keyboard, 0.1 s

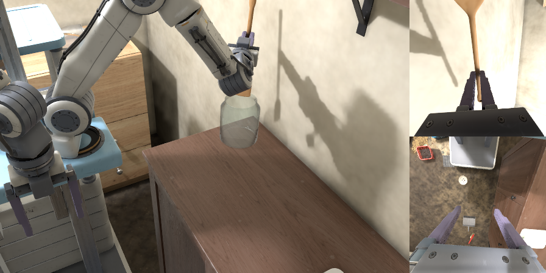R -272 577 485, 0 100 0, 89 0 46, 80. L 122 477 1057, 21 0 98, -98 -3 21, 10. Camera 825, 0 62 79, 100 0 0

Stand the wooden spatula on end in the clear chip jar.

L> f13 w1 x10
